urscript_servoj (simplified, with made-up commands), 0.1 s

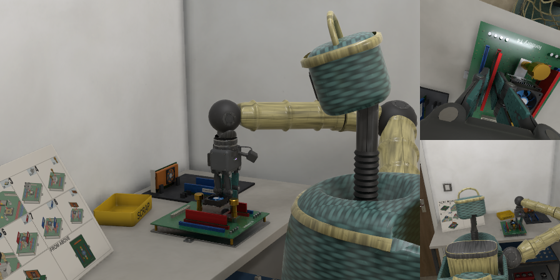R joints 135 68 61 121 -69 -94 45, 579 -354 63, 0 0 -100, -7 100 0, 15. Torso joints 404. Base. Camera -400 1155 642, 55 -81 -22, -83 -56 -3
servoj([2.3649, 1.1900, 1.0617, 2.1045, -1.2099, -1.6381, 0.7878])
rq_move(221)
set_torso([0.404])
set_base([0.000, 0.000, 0.0000])

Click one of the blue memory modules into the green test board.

servoj([2.3799, 1.1848, 1.0663, 2.0948, -1.1949, -1.6523, 0.7848])
set_base([0.000, 0.000, -0.0001])
